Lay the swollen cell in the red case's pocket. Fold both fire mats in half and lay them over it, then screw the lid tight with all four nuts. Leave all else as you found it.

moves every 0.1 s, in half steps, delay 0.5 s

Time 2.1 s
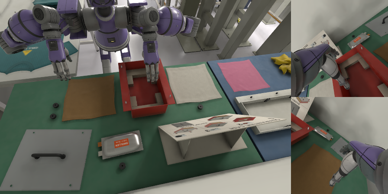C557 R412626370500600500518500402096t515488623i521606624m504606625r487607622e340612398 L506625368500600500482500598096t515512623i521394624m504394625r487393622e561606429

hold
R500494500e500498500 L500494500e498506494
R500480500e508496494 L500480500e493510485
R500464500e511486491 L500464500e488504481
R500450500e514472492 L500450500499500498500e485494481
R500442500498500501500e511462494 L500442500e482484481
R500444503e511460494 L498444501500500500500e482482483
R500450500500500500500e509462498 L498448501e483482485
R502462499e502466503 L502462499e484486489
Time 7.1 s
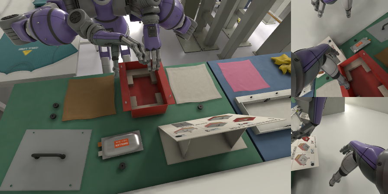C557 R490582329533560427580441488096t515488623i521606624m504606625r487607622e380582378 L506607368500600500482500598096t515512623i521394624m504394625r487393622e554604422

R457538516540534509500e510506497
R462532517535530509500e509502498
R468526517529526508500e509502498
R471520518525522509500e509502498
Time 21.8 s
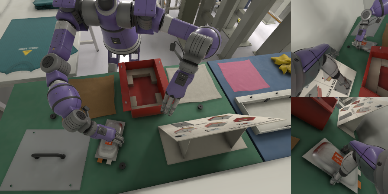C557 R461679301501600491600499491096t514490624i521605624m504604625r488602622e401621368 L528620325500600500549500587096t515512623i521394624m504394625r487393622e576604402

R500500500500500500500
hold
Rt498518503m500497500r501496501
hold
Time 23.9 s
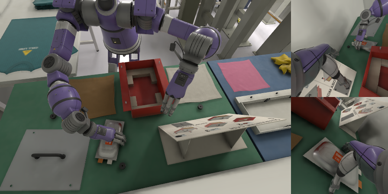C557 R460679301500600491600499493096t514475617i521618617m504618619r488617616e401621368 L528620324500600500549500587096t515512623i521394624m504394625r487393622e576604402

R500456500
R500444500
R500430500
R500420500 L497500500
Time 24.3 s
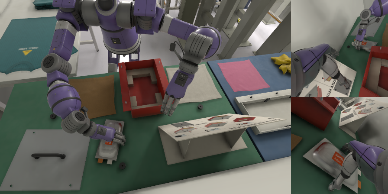C557 R460678301500600492600499493096t515478617i521616618m504617619r488617616e401620367 L528620324500600500549500587096t515512623i521394624m504394625r487393622e576604402

R500410500e490450490 L496500498502496499500
R500410500 L491502495504490499500
R499416498501504502500 L484504489508484501500
R499426498504510502500 L478506484512476503500
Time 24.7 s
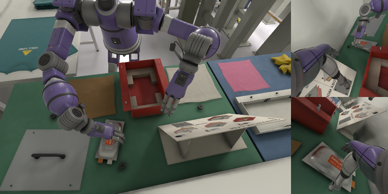C557 R460670301500600491600499493096t515478617i521616618m504616619r488617616e398617367 L528620324500600500549500587096t515512623i521394624m504394625r487393622e576604402

R499436498505518504500 L472506481517470502500
R497448500506526505500 L470506480518468504500
R494454499509538508500 L467506480518466504500
R493464498512546509500e493458501 L470506480518466504500
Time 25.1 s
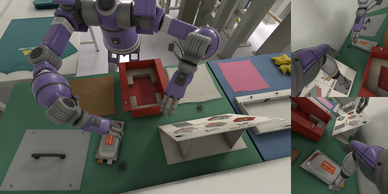C557 R460652301500600491600499493096t515478617i521616618m504616619r488617616e396608365 L527620324500600502546498589096t515512623i521394624m504394625r487393622e575604400

R493470498515552509500e497460502 L471506482516468505500
R492478499515556509500 L474506482515472506500
R492486499516558508500 L475506484512472506500
R490494497518558507500 L475508484513470507500
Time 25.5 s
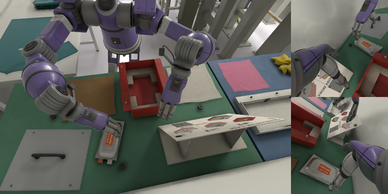C557 R459638301497600495598502481096t515478617i521616618m504616619r488617616e395600365 L522621321496599513528489595096t515512623i521394624m504394625r487393622e569606391

R490496497518558504500 L474506482513470507500
R489500499517558502500 L474506482513472507500
R486500498518558501500 L473506485513472510500
R486500498517558499500e507484499 L475508484513470510500
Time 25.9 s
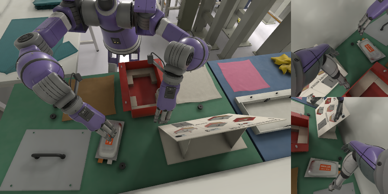C557 R458631301491599507584512448096t515478617i521616618m504616619r488617616e394592365 L515623317488597523506477597096t515512623i521394624m504394625r487393622e563606382

R488500497518558497500e504484502 L478506484513470510500
R487500500518558497500 L475506484511470511500
R487502500518556494500 L473506485509472511500
R486502501517558492500 L475508487509472511500
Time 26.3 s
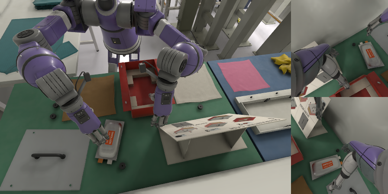C557 R455630302494597523555522420096t515478617i521616618m504616619r488617616e396589365 L509624314478593529487468594096t515512623i521394624m504394625r487393622e557607376

R484502502515558491500 L476508486510472513500
R484502502514558489500 L476508486510470513500
R484502502513558487500 L475508487508470514500
R484502502513558487500e475500504 L475506487508470514500
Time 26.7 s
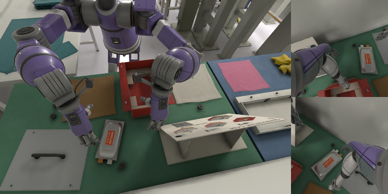C557 R453630302510593536514535407096t515478617i521616618m504616619r488617616e397586365 L503625311462587531469456584096t515512623i521394624m504394625r487393622e550608372

R484500502512558486500e469496506 L475506487508472514500e488508494
R485500504509558485500 L475506487507472515500e492504496
R486498505507558482500 L475504487505470516500
R485506507507560482500 L475512487505470516500
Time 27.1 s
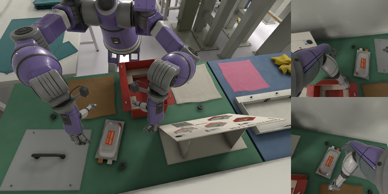C557 R451630302530588538483544412096t515478617i521616618m504616619r488617616e394587365 L498626308450582528458448575096t515512623i521394624m504394625r487393622e548609370

R485502507504558482500 L475508487504472515500
R488502507502556483500 L476508488504472515500
R488502507502554483500 L474506490504472515500
R491502507502550483500e468500515 L477506490503474513500
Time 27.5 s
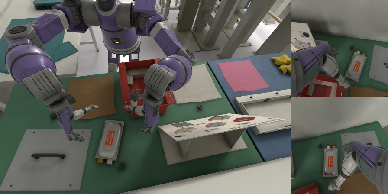C557 R448630302555580524451555432096t515478617i521616618m504616619r488617616e386587367 L491627304435573519448439560096t515512623i521394624m504394625r487393622e544611368

R492502506499544486500 L481506492501478512500
R494500505499536488500 L485504494500482510500
R495502504499524493500 L489504496501488507500
R498500501499514496500 L492500496501494504500
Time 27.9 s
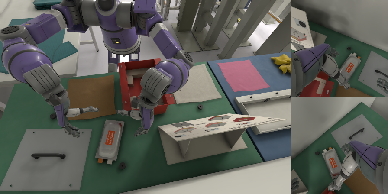C557 R446630303569572503436563455096t515478617i521616618m504616619r488617616e379589369 L486629302425566508445432548096t515512623i521394624m504394625r487393622e543614368

hold
L500500500
hold
hold
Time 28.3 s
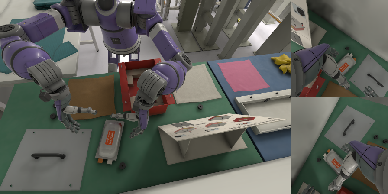C557 R445630303573564479432569476096t515478617i521616618m504616619r488617616e374589372 L482630299420559496444426537096t515512623i521394624m504394625r487393622e542617368

Lt502499500i500498499
Lt521490502i503489495m500493499r500498500
Lt547456496i507478488m500480495r498488496
Lt552425477i511465475m501461483r494476488
Lt529418463i510469473m502463478r492471482
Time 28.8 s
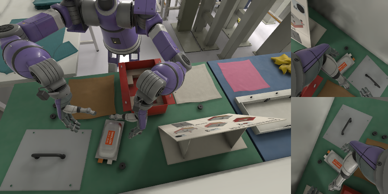C557 R444630303573563474432571480096t515478617i521616618m504616619r488617616e373589372 L481630299419558494444425536096t515512623i521394624m504394625r487393622e541617368

Lt506444469m502473479r493478483
Lt498477484m501488488r495484483
Lt495491495
Lt497496498r499495494
Rt502501501i500501500
